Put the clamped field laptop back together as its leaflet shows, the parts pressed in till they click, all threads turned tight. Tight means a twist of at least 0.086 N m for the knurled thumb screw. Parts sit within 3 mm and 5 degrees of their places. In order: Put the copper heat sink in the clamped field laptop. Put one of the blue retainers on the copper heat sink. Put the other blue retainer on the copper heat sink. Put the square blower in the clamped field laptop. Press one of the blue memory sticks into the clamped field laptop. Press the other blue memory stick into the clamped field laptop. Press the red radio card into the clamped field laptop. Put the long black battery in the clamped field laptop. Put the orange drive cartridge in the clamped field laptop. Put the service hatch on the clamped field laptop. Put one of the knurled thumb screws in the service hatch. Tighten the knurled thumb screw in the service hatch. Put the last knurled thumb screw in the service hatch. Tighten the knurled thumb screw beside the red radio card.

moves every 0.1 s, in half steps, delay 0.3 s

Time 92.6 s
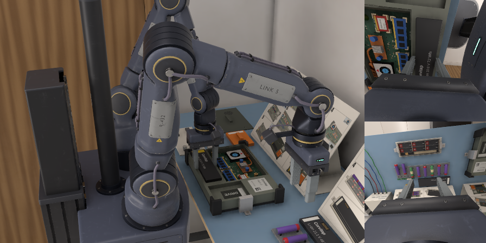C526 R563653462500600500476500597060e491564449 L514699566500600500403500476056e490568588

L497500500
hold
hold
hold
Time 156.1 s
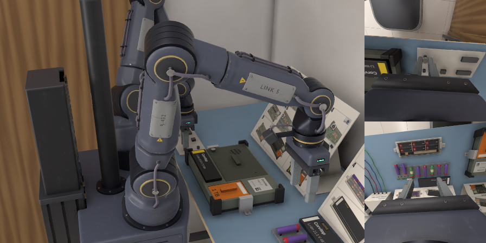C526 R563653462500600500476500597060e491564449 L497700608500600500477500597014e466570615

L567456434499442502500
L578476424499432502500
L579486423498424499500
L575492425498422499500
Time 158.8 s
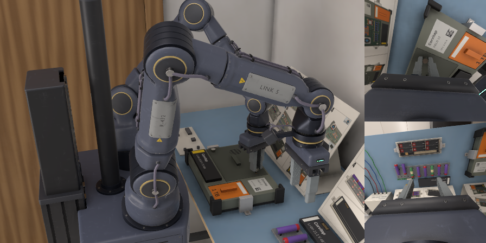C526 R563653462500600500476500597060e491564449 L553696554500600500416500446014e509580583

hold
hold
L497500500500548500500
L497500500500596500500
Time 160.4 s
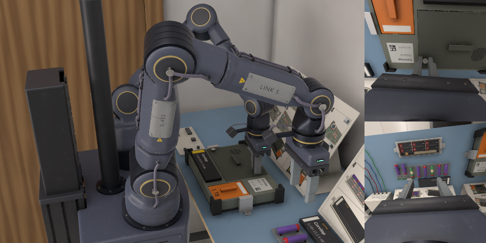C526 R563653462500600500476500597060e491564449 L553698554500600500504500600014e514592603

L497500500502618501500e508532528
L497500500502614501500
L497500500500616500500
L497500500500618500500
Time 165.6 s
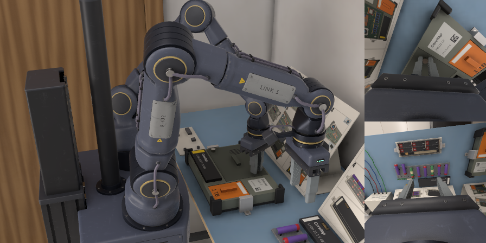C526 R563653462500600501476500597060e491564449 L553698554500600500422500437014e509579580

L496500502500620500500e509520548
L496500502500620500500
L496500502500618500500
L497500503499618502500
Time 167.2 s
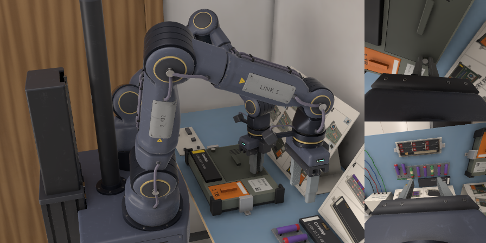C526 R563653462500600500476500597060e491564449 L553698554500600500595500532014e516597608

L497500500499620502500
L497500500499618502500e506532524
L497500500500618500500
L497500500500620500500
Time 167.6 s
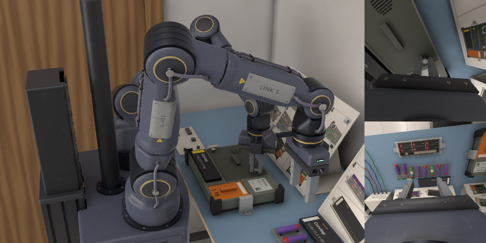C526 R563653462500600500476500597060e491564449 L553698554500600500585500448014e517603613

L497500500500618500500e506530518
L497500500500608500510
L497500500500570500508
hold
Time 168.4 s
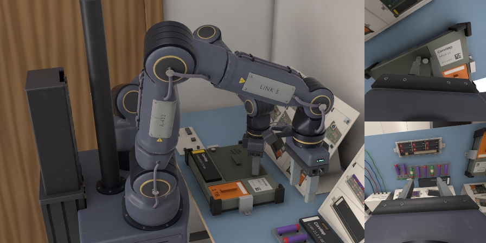C526 R562653462500600500476500597060e491564449 L553698554500600500473500404022e518611618

L499498502500384500500
L498500499500382500500
L498498499500380500500e497478485
L497498500500380500500
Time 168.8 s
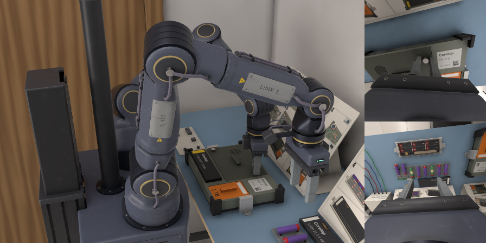C526 R563653462500600500476500597060e491564449 L553698554500600500518500402022e518607616

L497500500500380500500
L499498502500380500500
L499498502500380500500e494474479
L499498502500382500500
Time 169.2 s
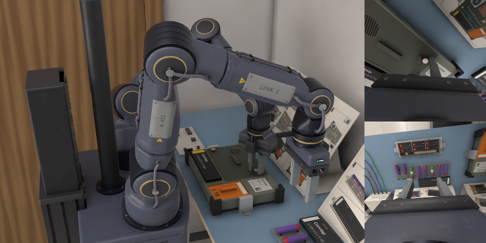C526 R563653462500600500476500597060e491564449 L553698554500600500588500452022e517602612

L497498500500382500500
L497498500500380500500e495474475
L497498500500382500500
L499500502500380500500
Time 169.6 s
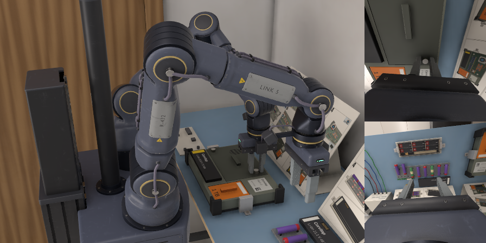C526 R563653462500600500476500597060e491564449 L553698554500600500592500538022e515595607

L498498499500380500500e493478471
L498498499500380500500
L499498502500380500500
L499498502500382500500
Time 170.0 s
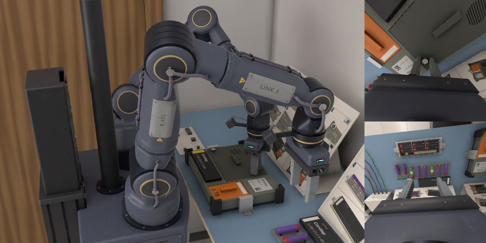C526 R563653462500600500476500597060e491564449 L553698554500600500530500595022e514590601

L497498500500378500500e493480465
L497498500500380500500
L497500500500380500500
L497500500500382500500
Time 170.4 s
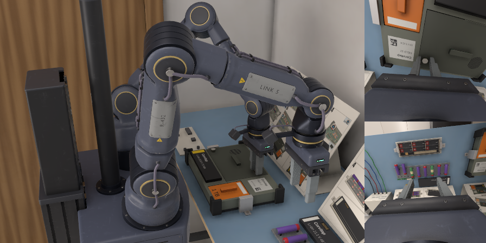C526 R563653462500600500476500597060e491564449 L553698554500600500436500577022e512585593

L499498502500382500500e493486462
L499498502501380498500
L497498500501382498500
L497498500500388500478
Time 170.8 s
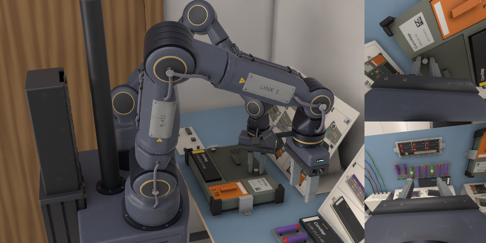C526 R563653462500600500476500597060e491564449 L553698554499600500400499509022e510581585

L499500502500430500500e494492464
L499500502
hold
L497498500500500500500
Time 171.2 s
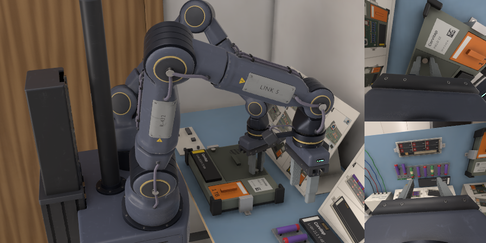C526 R563653462500600500476500597060e491564449 L553698554500600500425500434022e508579575

hold
hold
hold
L496498502500548500500
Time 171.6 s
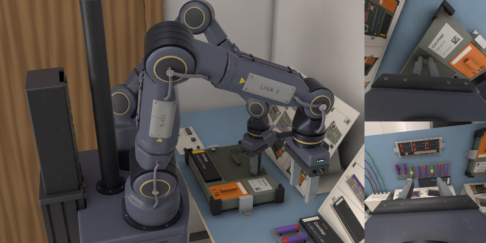C526 R563653462500600500476500597060e491564449 L553698554500600500429500430014e508579575

L496498502498598499500
L496498502498616499500
L496498502500620500500
L496498502502618501500e511518546
L497498500500620500500
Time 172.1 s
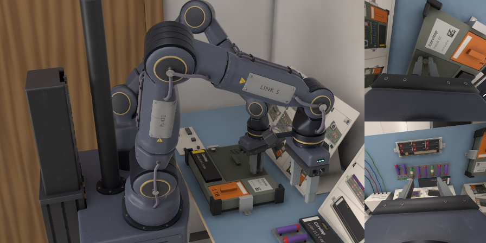C526 R563653462500600501476499597060e491564449 L553698554500600500405500469014e509580580

L497498500500618500500
L497498500500620500500
L497498500500618500500
L497498500499616502500e512524542
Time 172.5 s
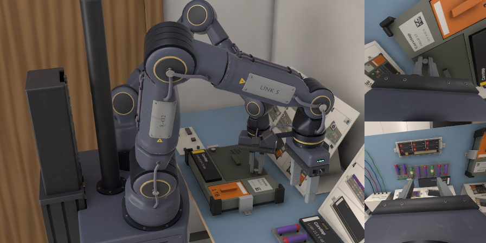C526 R563653462500600501476499597060e491564449 L553698554500600500421500561014e511583589

L497498500499616502500
L497498500500618500500
L497498500500616500500e507526535
L497498500500616500500
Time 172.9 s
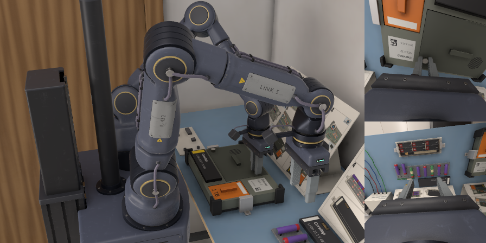C526 R563653462500600501476499597060e491564449 L553698554500600500486500599014e513588597

L497498500500618500500
L497498500500618500500
L497498500500618500500e508530531
L497498500500616500500
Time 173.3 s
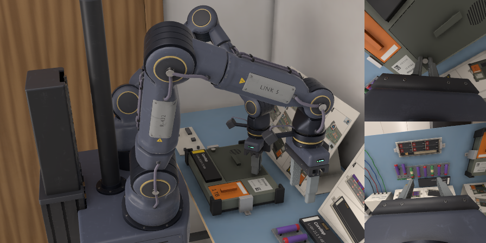C526 R563653462500600500476500597060e491564449 L553698554500600500566500575014e515593604

L497498500500616500500
L497498500500618500500
L497498500500616500500e506532526
L497498500500618500500
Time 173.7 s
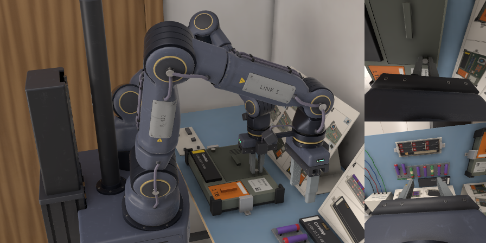C526 R563653462500600500476500597060e491564449 L553698554500600500599500486014e516599610

L497498500500616500500
L497498500500620500500
L497498500499618502500e506534521
L497498500499612502510
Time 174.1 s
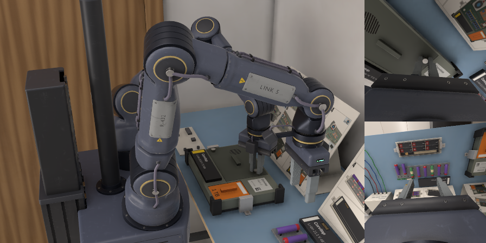C526 R563653462500600500476500597060e491564449 L553698554500600500563500422014e517604614

L497498500500570500508
hold
hold
hold
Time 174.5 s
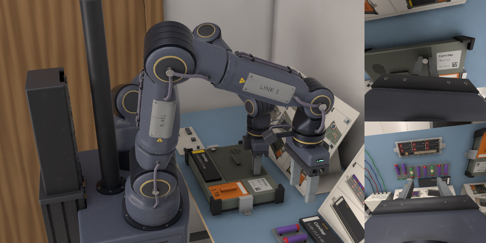C526 R563653462500600500476500597060e491564449 L553698554500600500486500401014e518610617

L499500502500500500500
L499500502500492500500
L497500500500450500500
L497498500500406500500
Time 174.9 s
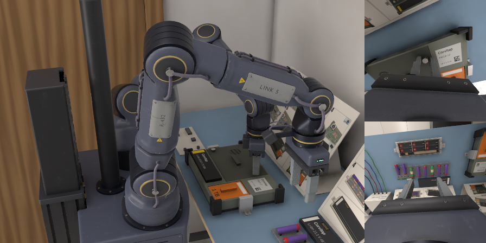C526 R562653462500600500476500597060e491564449 L553698554500600500482500402022e518610617

L497498500500386500500e496478486
L499498502500382500500
L499498502500380500500
L498498499500382500500e496474480
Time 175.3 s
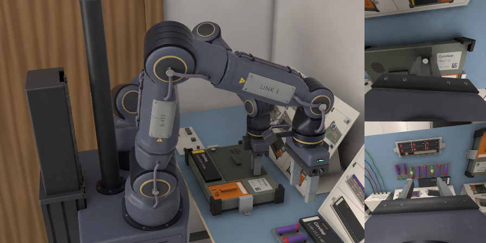C526 R563653462500600500476500597060e491564449 L553698554500600500538500407022e518606615

L497498500500380500500
L499500502500382500500
L499498502500378500500e495474478
L497498500500382500500
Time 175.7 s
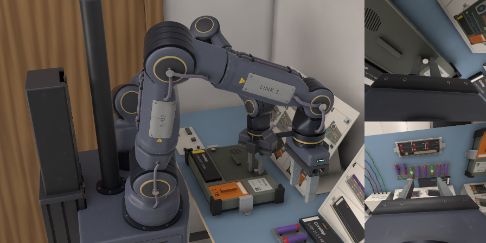C526 R563653462500600500476500597060e491564449 L553698554500600500595500470022e516600611

L497498500500382500500
L497498500500382500500e495478472
L497498500500380500500
L499498502500382500500
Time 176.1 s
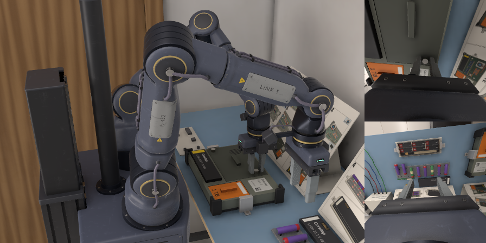C526 R563653462500600500476500597060e491564449 L553698554500600500589500546022e515594605

L498498499500380500500
L498498499500378500500e495480469
L497500500500382500500
L497500503500380500500
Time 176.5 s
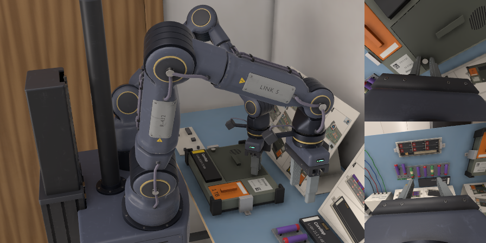C526 R563653462500600500476500597060e491564449 L553698554500600500521500598022e513588598

L499498502500382500500
L497498500500380500500
L497498500500382500500e492484464
L497498500500380500500
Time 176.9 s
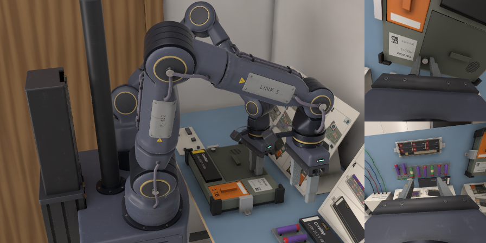C526 R563653462500600500476500597060e491564449 L553698554499600500437500578022e512584591

L499498502501380498500
L500498500501380498500e493486459
L497500500500382500500
L497500503500390500478e488488437
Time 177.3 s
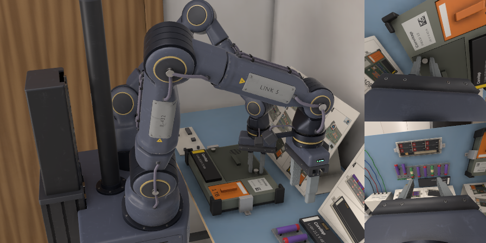C526 R563653462500600500476500597060e491564449 L553698554499600500400499500022e509580582

L499498502500428500500
L498498499
hold
hold
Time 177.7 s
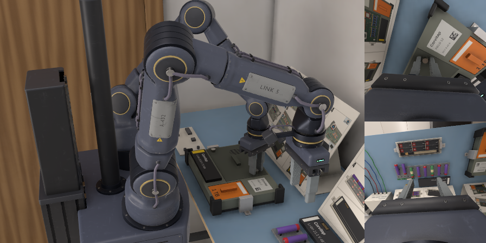C526 R563653462500600500476500597060e491564449 L553698554500600500432500427022e507578572

hold
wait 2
L496500502500548500500
L496500502500598500500
L497500500500616500500
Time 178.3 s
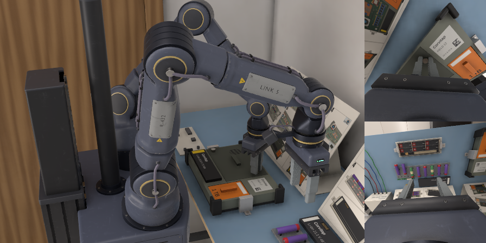C526 R563653462500600500476500597060e491564449 L553698554500600500435500424014e507578571

L497500500500618500500
L497500500500616500500
L497500500499616502500
L497500500499616502500
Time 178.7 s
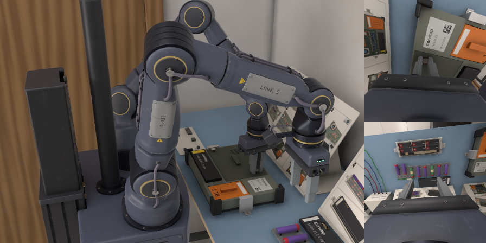C526 R563653462500600501476499597060e491564449 L553698554500600500402500482014e509579579

L497500500499618502500e512520550
L497500500500620500500
L497500500500616500500
L497500500499616502500
